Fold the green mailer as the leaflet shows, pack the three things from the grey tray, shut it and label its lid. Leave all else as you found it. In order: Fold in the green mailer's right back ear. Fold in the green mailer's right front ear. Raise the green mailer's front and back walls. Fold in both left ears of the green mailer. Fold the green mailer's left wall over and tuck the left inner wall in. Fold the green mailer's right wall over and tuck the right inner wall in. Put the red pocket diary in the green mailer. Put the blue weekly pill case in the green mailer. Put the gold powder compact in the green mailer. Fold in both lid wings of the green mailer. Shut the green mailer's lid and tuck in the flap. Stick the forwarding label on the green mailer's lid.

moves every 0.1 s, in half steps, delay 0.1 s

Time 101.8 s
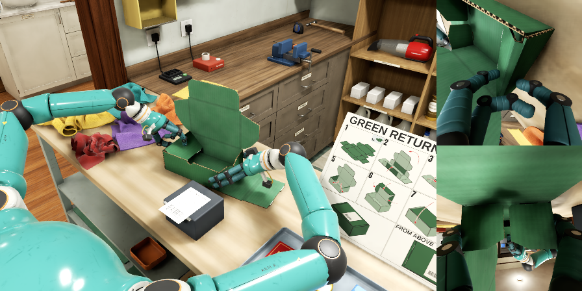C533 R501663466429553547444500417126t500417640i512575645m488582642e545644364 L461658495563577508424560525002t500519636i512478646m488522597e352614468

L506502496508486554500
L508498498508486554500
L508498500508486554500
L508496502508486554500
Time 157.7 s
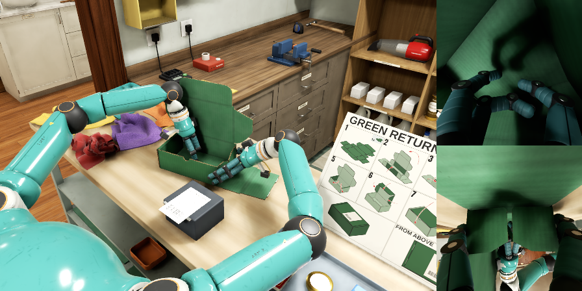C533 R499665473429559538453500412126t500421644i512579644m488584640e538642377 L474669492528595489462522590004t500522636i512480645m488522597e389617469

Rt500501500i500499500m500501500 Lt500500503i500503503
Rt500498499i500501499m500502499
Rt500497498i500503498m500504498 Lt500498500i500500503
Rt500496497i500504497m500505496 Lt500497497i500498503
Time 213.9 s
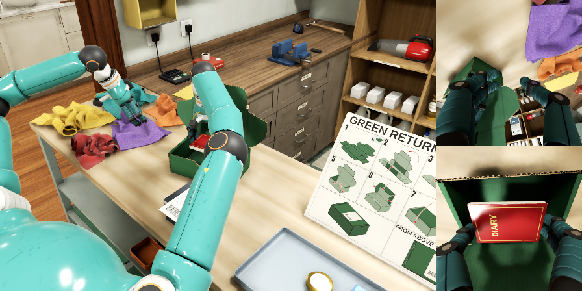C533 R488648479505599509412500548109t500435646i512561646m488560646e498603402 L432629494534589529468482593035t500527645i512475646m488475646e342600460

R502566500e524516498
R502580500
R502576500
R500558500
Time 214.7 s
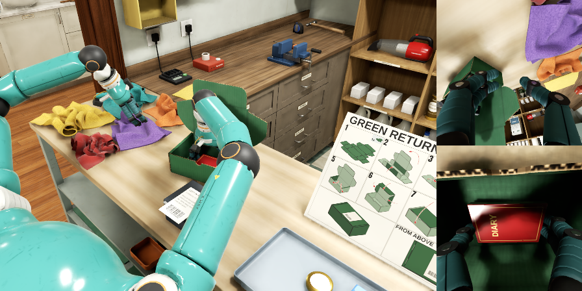C533 R488668479505599509412500548109t500435646i512561646m488560646e504610402 L432629494534589529468482593035t500527645i512475646m488475646e342600460

hold
R500504500
R500508500
R500508500
hold
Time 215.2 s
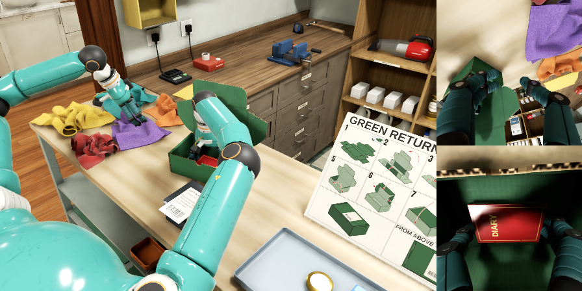C533 R488669479505599510412500548109t500435646i512561646m488560646e505611402 L432629494534589529468482593035t500527645i512475646m488475646e342600460

hold
Rt500518503i500487502m500485502
R500504500t500501500i500500501m500500501
R500502500t500499500i500502500m500502500
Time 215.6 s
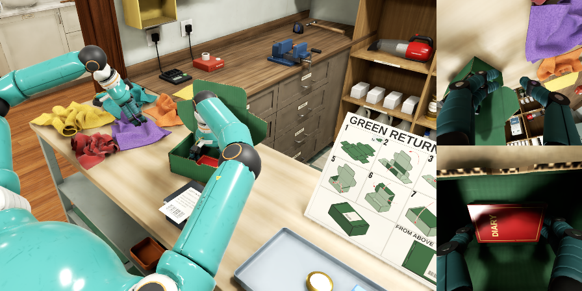C533 R488669479504599510412499547110t500434646i512561646m488560646e505611401 L432629494534589529468482593035t500527645i512475646m488475646e342600460

R498498500t500498500i500503500m500502500
R498480500t500497500i500503500m500503500
R498458500t500494500i500508500m500509500
R500440500500502500500t500490498i500514498m500515498e482472498
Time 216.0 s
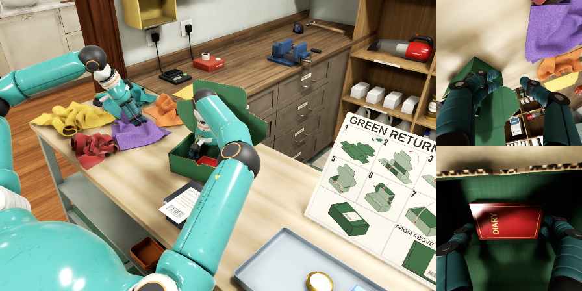C533 R488666479505599509412500547118t500430645i512565646m488564646e504610402 L432630494534589529468482593035t500527645i512475646m488475646e342600460

R500434500t500487495i500515495m500516495e478470498
R500432500i500510496m500510496e474472500
R502438494500498500500
R520460466500488500500t500499499
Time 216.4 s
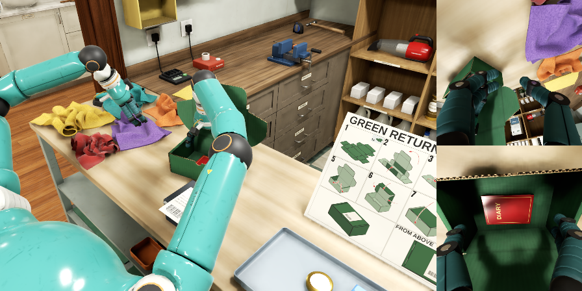C533 R488652479505599509412500548126t500417641i512581642m488581643e500604401 L432630494534589529468482593035t500527645i512475646m488475646e342600460

R540488434500478500500
R554500412500472500500e604478422
R558502400500468500500e600482412
R560500394498466500500e594490402
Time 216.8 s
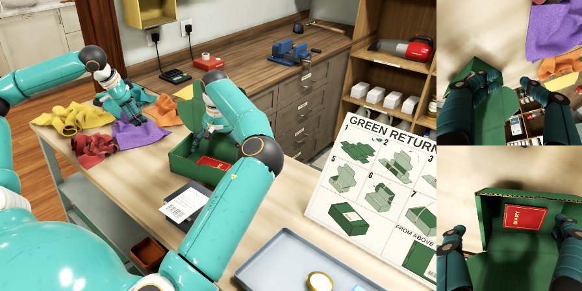C533 R496649465504599510406500533126t500417641i512582642m488581642e514599390 L432629494535589529468482593035t500527645i512475646m488475646e342600460

R560500392498466500500e586502398
R562502390498466500500e576508396
R562502392498464500500e564510394
R562502392498464502500
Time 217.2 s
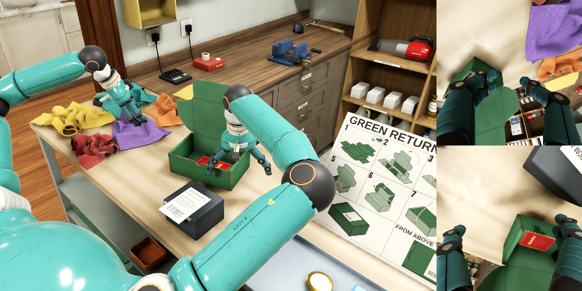C533 R509649441501599511400500508126t500417641i512582642m488581642e533599368 L432630494535589529468482593035t500527645i512475646m488475646e342600460

R562502392498466502500
R564504392496468500500
R562506394498470500500
R562508392498470500500
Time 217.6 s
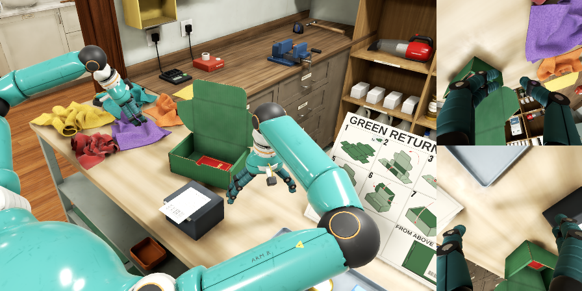C533 R523649418498599511402500482126t500417641i512582642m488581642e544603344 L432629494535589529468482593035t500527645i512475646m488475646e342600460

R560510394498472500500
R560512394498474500500
R562512394498474500500
R562514394498474500500
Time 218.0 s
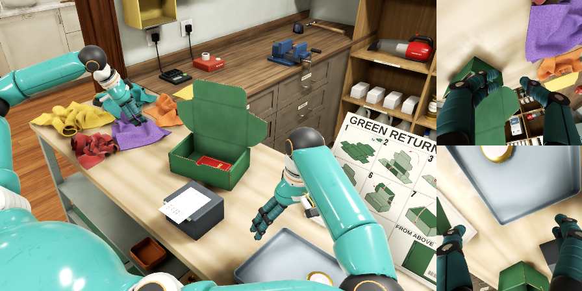C533 R536651394496599510407500462126t500417641i512582642m488581642e546611319 L432630494535589529468482593035t500527645i512475646m488475646e342600460

R562514394498474500500
R562512394500474500500e472534410
R562512396500474498500
R562512396500472498500
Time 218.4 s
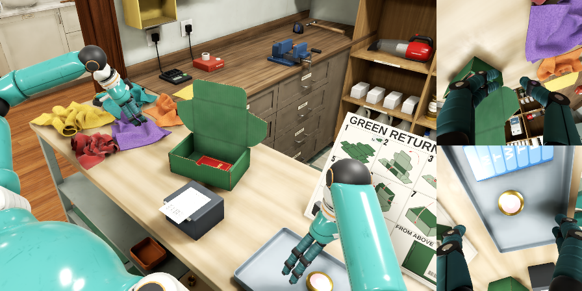C533 R549654371494599509416500445126t500417641i512582642m488581642e541617298 L432629494535589529468482593035t500527645i512475646m488475646e342600460

R560514394498472500500
R550510412498478500500
R524506456
hold
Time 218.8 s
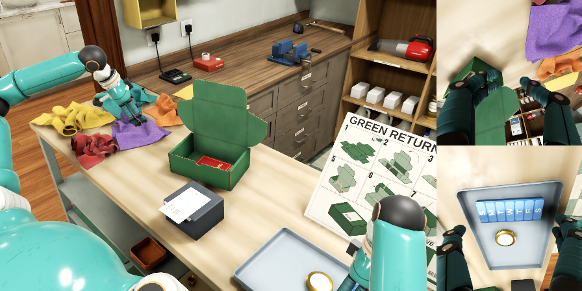C533 R560656351492599508427500432126t500417641i512582642m488581642e533623284 L432629494535589529468482593035t500527645i512475646m488475646e342600460

R500500502
hold
R500514502e500508498
R500546502500502500500e496512492
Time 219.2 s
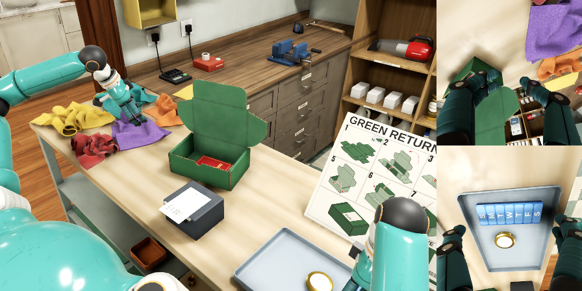C533 R560656351493599507427500432126t500417641i512582642m488581642e533623283 L432629494534589529468482593035t500527645i512475646m488475646e342600460

R500562500
R500546500500502500500
R500528500
R500522500
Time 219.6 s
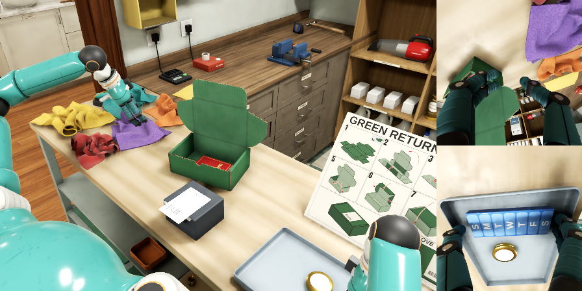C533 R560667351493599507426500433126t500417641i512582642m488582642e532625281 L432629494534589529468482593035t500527645i512475646m488475646e342600460

R500516500
R500508500
hold
hold
Rt500505504i500496503m500496503
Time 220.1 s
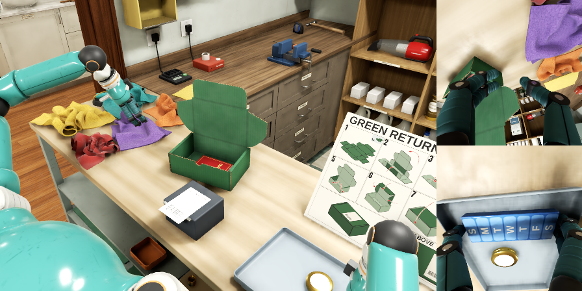C533 R560669351493599507426500433126t500417641i512583641m488582642e531625281 L432630494534589529468482593035t500527645i512475646m488475646e342600460

hold
Rt500506503i500495503m500495503
Rt500507503i500493504m500493503
Rt500506503i500492504m500497501
Rt500499500i500492504
Ri500491503
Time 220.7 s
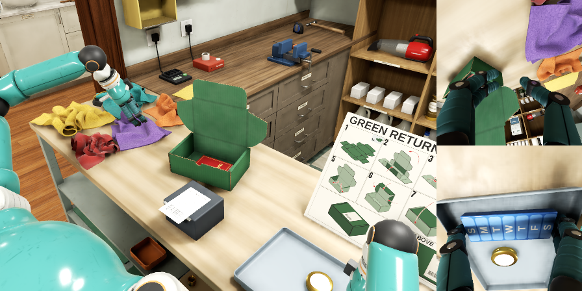C533 R560669351493599507426500433126t500420643i512581643m488578644e531625281 L431629494534589529468482593035t500527645i512475646m488475646e342600460

Ri500491503m500499500
hold
Rt500501500i500494503
Ri500495503m500501500
hold
Ri500493503m500501500
Ri500492503
hold
Ri500493503
Ri500494503
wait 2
Rt500506502i500494502m500494502
Rt500518507i500485506m500485506
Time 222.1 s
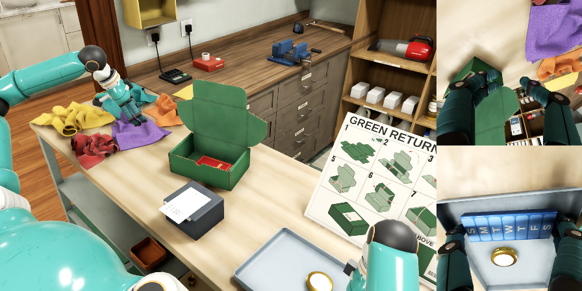C533 R560669351492599507426499433126t500419642i512580643m488579644e532625281 L431629494534589529468482593035t500527645i512475646m488475646e342600460

Rt500530509i500475508m500476507
R500498500t500533508i500471508m500474507
R502486500m500473507
R500462502t500531507i500475507m500473507
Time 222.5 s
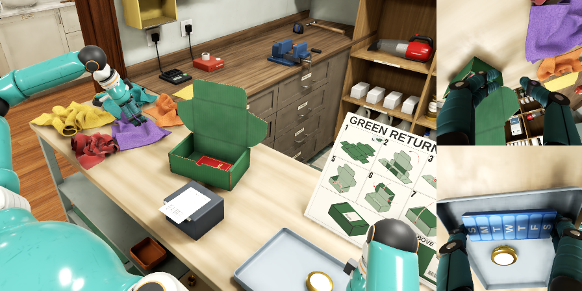C533 R560668351493599507426499433126t500423644i512577645m488576645e532625281 L432630494534589529468482593035t500527645i512475646m488475646e342600460

R494430508
R492428512e516494522
R496460508
hold
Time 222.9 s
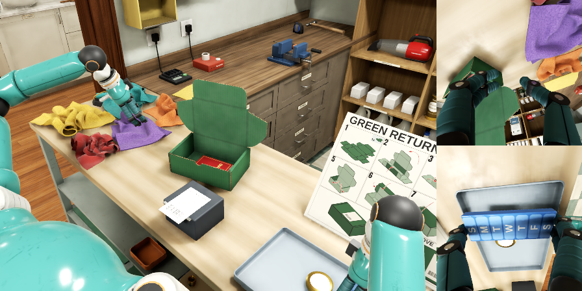C533 R559656353493599508426500433126t500423644i512576645m488576645e534623284 L431630494534589529468482593035t500527645i512475646m488475646e342600460

hold
hold
R476492544500514500500
R450486588500526500500
R438482606500530500500
